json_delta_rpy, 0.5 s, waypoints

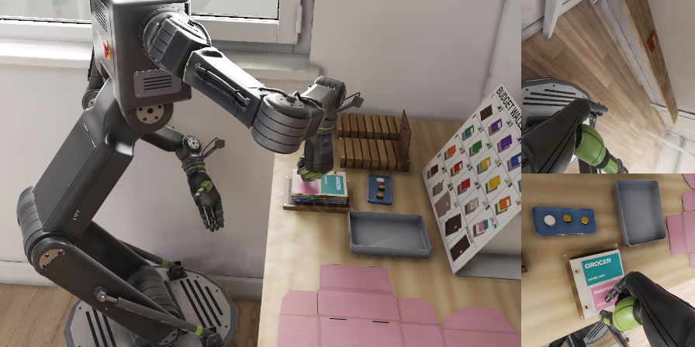R 327 -275 849, -20 64 -74, 7 -74 -66, 6, tips 15 35 125, 14 67 127, 7 44 74, -10 40 66, -22 39 59. L 175 -24 607, -40 -91 -8, -52 15 84, 96, tips 15 12 123, 21 -106 124, 4 -106 125, -13 -107 122, -28 -104 102. Base. Camera -338 -1427 1616, 37 78 -51, 91 -41 3

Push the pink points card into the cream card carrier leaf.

{"right": {"position": {"x": 0.2, "y": 0.1, "z": 0.3}, "grip": 0.02, "thumb": {"thumb_x": 0.0, "thumb_y": -0.1, "thumb_z": 0.0}, "index": {"index_x": 1.0, "index_y": -7.7, "index_z": -2.0}, "middle": {"middle_x": 0.0, "middle_y": 0.8, "middle_z": 0.2}, "ring": {"ring_x": 0.0, "ring_y": -0.5, "ring_z": -0.3}, "little": {"little_x": 0.2, "little_y": 0.1, "little_z": 0.0}}, "left": {"position": {"x": 0.2, "y": 0.0, "z": -0.1}}, "base": {"forward": 0.1, "left": 0.1, "turn_left": 0.0}}
